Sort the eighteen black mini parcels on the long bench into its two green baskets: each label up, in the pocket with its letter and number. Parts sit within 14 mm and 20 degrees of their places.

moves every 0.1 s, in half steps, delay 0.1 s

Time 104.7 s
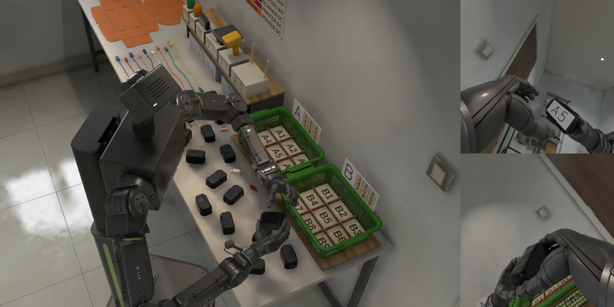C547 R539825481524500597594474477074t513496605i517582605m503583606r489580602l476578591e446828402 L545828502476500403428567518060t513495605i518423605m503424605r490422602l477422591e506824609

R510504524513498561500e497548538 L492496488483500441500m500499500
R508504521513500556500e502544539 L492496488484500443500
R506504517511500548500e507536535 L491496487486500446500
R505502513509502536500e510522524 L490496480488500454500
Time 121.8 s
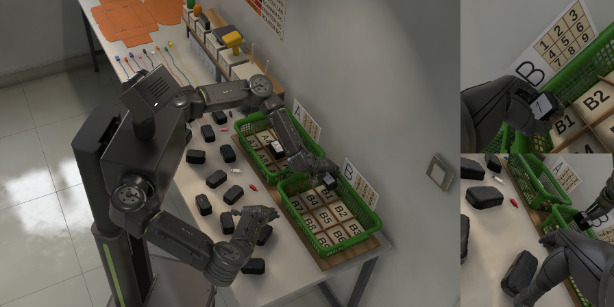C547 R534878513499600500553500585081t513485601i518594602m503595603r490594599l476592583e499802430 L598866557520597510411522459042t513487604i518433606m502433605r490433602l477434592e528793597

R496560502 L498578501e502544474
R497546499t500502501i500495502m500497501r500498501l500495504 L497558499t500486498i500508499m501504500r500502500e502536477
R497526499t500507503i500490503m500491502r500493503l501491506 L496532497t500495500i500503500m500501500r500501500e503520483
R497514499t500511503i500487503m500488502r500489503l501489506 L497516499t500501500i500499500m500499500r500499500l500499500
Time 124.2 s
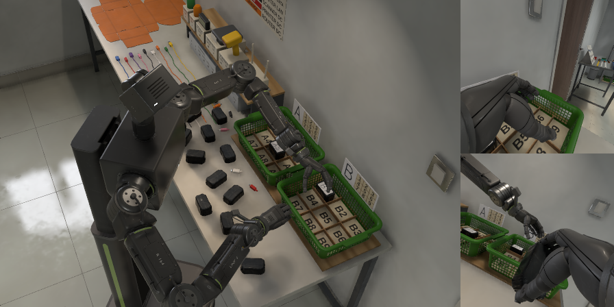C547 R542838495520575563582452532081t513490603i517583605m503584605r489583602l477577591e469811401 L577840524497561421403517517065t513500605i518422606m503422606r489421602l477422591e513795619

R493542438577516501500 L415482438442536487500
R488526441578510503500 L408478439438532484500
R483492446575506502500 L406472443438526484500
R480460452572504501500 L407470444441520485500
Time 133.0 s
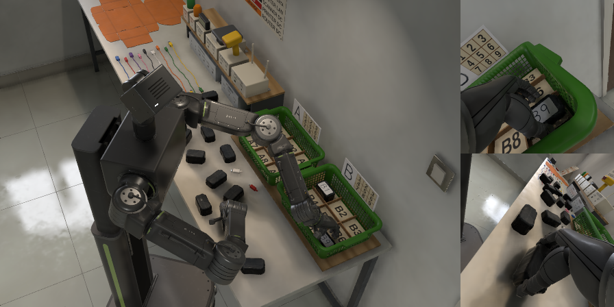C547 R502878523500600501481500598074t513497605i518584605m503584605r489582602l477578591e500804432 L591875501505599487409499458054t514494605i517427605m503427606r489428602l478427592e535794557

R521364471529520517500r501496501 L491400500478516500500l499498499
R529352460539526523500 L486416498462528501500e504452592
R533350454547530526500 L483438497452538502500t500503500i500497500m500497500r500496500l499494498
R534356447550534528500i499489501r501498500 L479458497445544501500t500506500i500494500m500494500r500494500l499492497
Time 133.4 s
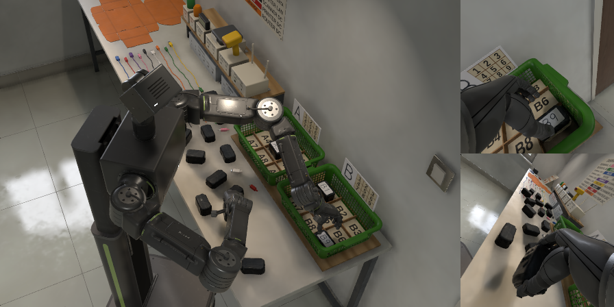C547 R506854518491598518493481598074t513496605i518583606m503583605r490582603l477578591e493796417 L590859500503596472405494469055t513494605i517427605m503427605r489427602l478429593e536785571

R534370440554538531500 L477466498442544500500m500495500r500494500l499492497
R531402433556540534500 L471470501440544497500
R528440427558542538500 L465470502439544495500l499495498
R523486426557544541500 L455468505439542491500
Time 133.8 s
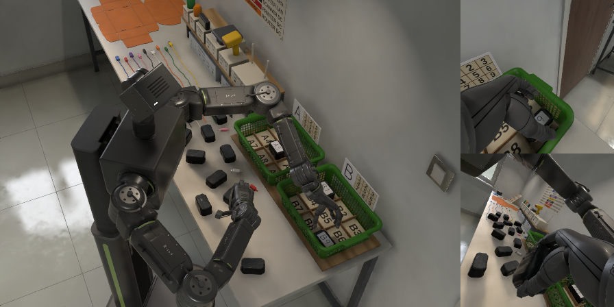C547 R511832509482584551521453586074t513496605i518582605m503583605r490582602l477578591e476802402 L586852499492581442401489499066t513500605i517422605m503422605r489421602l477424591e532788588

R522518424555544542500 L447468507437540487500
R525530426554546540500 L437466509435536484500
R533524429555546537500 L427466510435532479500
R544510433556548534500 L415462514435526475500
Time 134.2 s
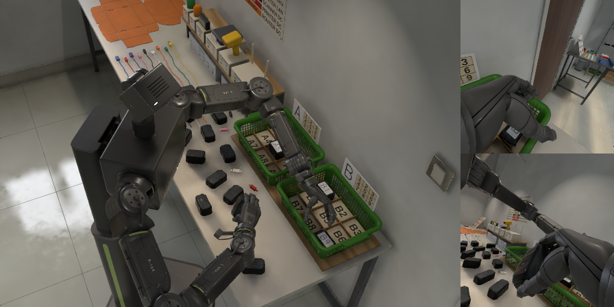C547 R516833497482558580554438557074t513496605i518582605m503583605r490582602l477578591e457816399 L576846498481556420403502524066t513500605i517421605m503422605r489421602l477423591e525798602

R552498435557550532500 L410458517434520473500
R559488439556552530500 L404454520436516472500
R563482443553550529500 L404454520436512472500
R560478449549546525500e462566540 L412458516443508475500
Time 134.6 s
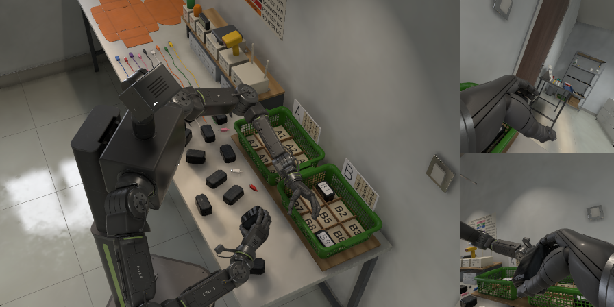C547 R526831486501526597577438516074t512496605i518582605m503583605r490582602l477578591e446827403 L560837500477527407409528531066t513500605i517421605m503422605r489421602l477423591e511816610

R552478458542540521500e471562540 L423464512451506478500
R540480468533532517500e478550536 L439472509462504483500
R529484478524522512500t500517502r500496500e487536531 L454478508471504488500
R517490489514514506500e493522522 L473486505
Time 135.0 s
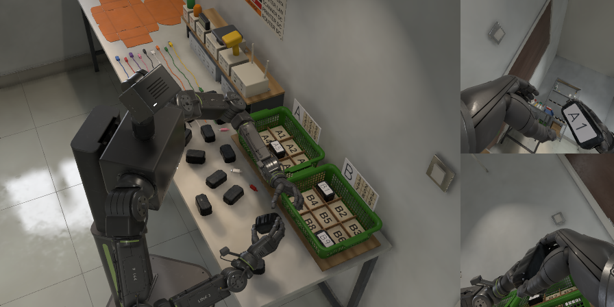C547 R535826479520504598584448485074t512496605i518582605m503583605r490582602l477578591e441836408 L548830502476505403415547523066t513500605i517421605m503422605r489421602l477423591e503825612

Re497512513 L487494502
hold
hold
R497500499
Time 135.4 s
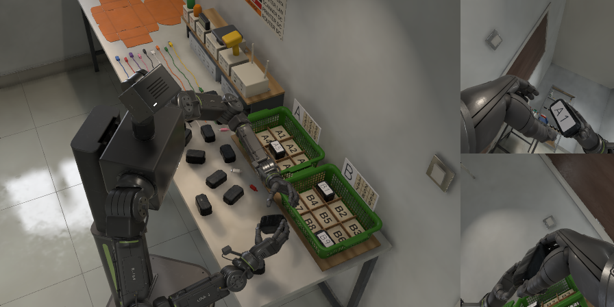C547 R537825478524500597584450479074t512496605i518582605m503583605r489582602l477578591e441837410 L546829503475500403416549522066t513500605i517421605m503422605r489421602l477423591e502825612

R497500499501500502500 L496498500499500498500t500498500i500502500m500502500r500502500l500499500
R499500503502500508500 L496498500497500495500t500497500i500501500m500501500
R501500506503500514500 L495498498495500487500t500491501i500504501m500503500
R504498512506500524500 L495498496494500479500t500499500i500501500m500501500
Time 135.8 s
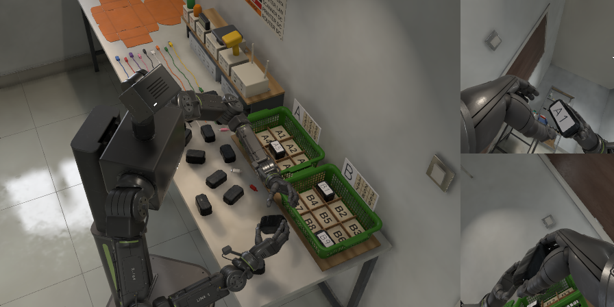C547 R537825478524500597586454478074t512496605i518582605m503583605r489582602l477578591e441837409 L546829503475500403417552521062t513497605i517423606m503423605r489422602l477422591e502826611

R505498515508498534500 L495496494493500470500t500493500i500504500m500503500
R508498521512498546500 L494494492491500460500t500503499i500499499m500499500
R510500524515498555500 L492494493487500453500m500499500
R511500526516498562500 L491492491485500445500
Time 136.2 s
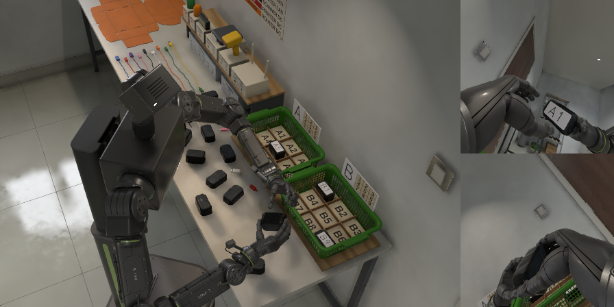C547 R539825482523500597595479477074t512496605i518582605m503583605r489582602l477578591e444832406 L545828501475500403431571517059t513496605i517424605m503424605r489423602l477422591e504828608

R512500523516498562500 L491494491483500441500
R509500522512498554500 L490492489485500440500
R507500519510500546500 L492494488485500445500
R505500513507500535500 L490494480489500456500
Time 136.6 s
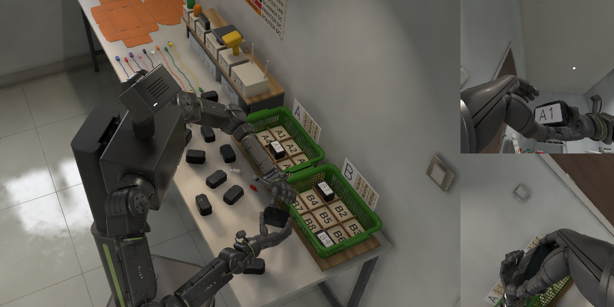C547 R541825486523499597596514478074t512496605i518582605m503583605r489582602l477578591e451825401 L544827500475500403461591510062t513497604i517423605m503423605r489423602l477422591e507831602

R503500510506500526500t500516502r501495501 L488496472491500469500
L487496466495500482500
R499498503501500506500 L488496468t500496500i500504500m500503500r500503500l500502501
Rr501496500 L490498476t500490500i500509500m500508500r500509500l500507501
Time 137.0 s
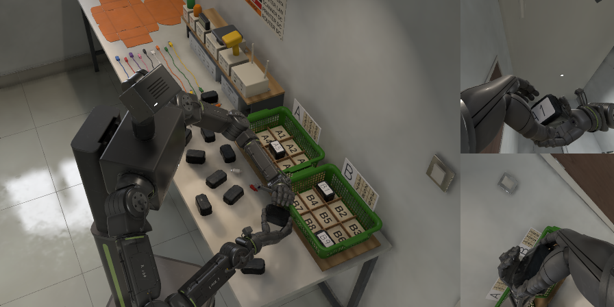C547 R542826487523499597594526478074t513496605i518582605m503583605r489582602l477578591e454822401 L542827494475499403474596506061t513497604i517424605m503424605r489423602l477422591e509833596

Lt500487500i500513500m500512500r500513500l500511501
L495498496t500488500i500513500m500512500r500512500l500512500
Rt499512502i499492502m500495501r501497500 Lt500502500i500512500m500512500r500512500l500511500
R497498504t499504501i500497501m500498500r500499500 L499498503t500496500i500501500m500499500r501500500l500503500
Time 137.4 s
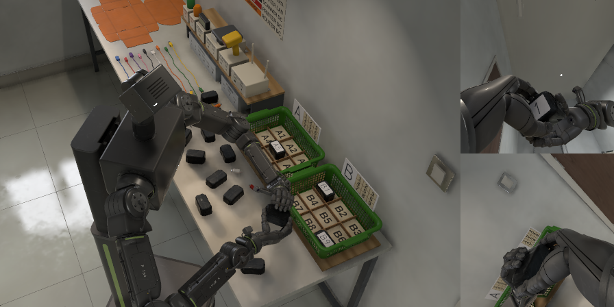C547 R542826487523499597594526478074t513496605i517582605m503583605r489582602l477578591e454822400 L541827492475500403474596506043t513491605i517436605m503436606r489436602l477436592e509833595

R498498505t500499500i500501500m500501500r500501500 Lt501487498i500502499m500498499r500501500
Ri500501500m500502500r500501500l500501499 Lt501477497i500503499m500498499r500501500
Rt501500500i500501500m500502500r500502500l500502499 L499500503i500506499m500503499r500501500l500501500
Rt499500500i500502500m500502500r500503500l500503499 Lt501480497i500510499m500506499
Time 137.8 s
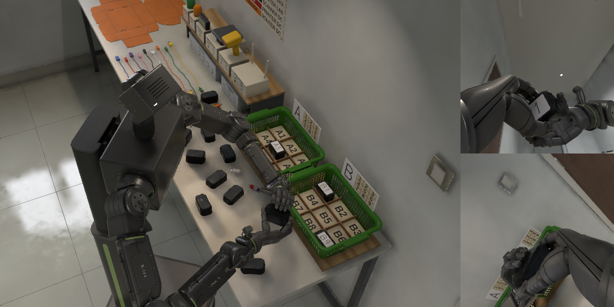C547 R542825487523499597594526478080t513493604i518586605m503585605r489583602l478577591e454822401 L542827493475500403474596506042t513489604i518434605m503434605r489434603l477436592e509833595

Rt499496498i500505498m500506499r500506500l500506497 L499498503t500481497r500502499
R495500489t499491496i500508497m501508498r500509498l499511494 L500498513
R486500480495498498500i500507496 L506498529502498499500
R470506495481492494500t500496498i500503498 L514504545509490504500
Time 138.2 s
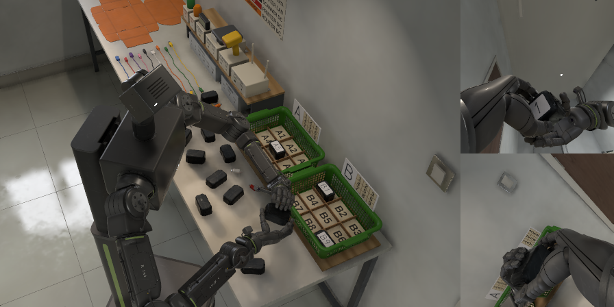C547 R542826485523500597594526478081t513486601i518593602m503592604r489592601l478584588e453821400 L542827495476500403474596506042t514489604i518435605m503434605r489435602l477436592e508832597

R455510521468488490500 L524508555517478511500
R438518550450482485500i500499501l499504498e516468487 L532512567527466518500
R426522567439478482500t500502502m500498501r501499501e529470494 L538516575532456524500
R420524577432474481500t500502501i500501500m500499500e543474501 L542518582538452526500
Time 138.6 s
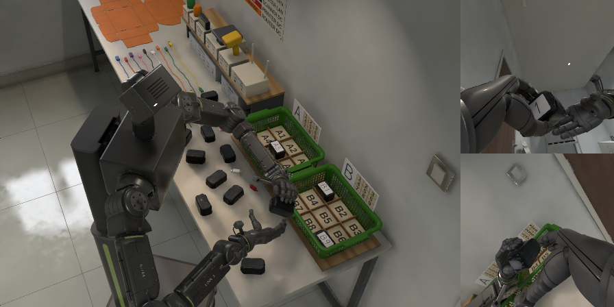C547 R532829492515524596597513482081t513486601i518593602m504593604r489593600l477588586e454816397 L548829506493512401463592514042t514489604i518435605m503434605r489435602l477436592e502828609

R419524579431472479500t500509503i500497501m500497501e557480511 L544520586539450527500
R424524579432466481500t500501501m500499501r500499501e573480519 L546522594540448526500
R429524577435458484500e586472528 L543526602541448528500
R437522570440450488500e596460534 L540530614540448529500
